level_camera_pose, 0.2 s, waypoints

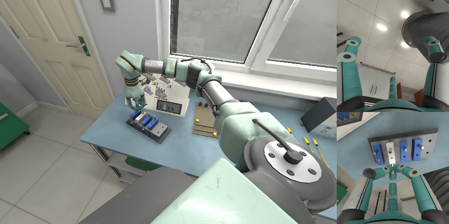R -157 473 491, 0 100 0, 33 0 -95, 0, tips 0 -8 146, 8 4 146, -6 3 146. L -434 295 -58, 0 100 0, 79 0 61, 142, tips 0 82 147, 71 -41 147, -71 -41 147. Base. Head -38 46. Camera 1392, 0 72 70, 100 0 0
R461618373500600500533500405000t500500500i500500500m500500500 L391574236500600500579500561142t500500500i500500500m500500500 B500500500 E500500

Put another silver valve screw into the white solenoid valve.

R460624373500600500532500405000t500505498i494496497m503497498 L392574236
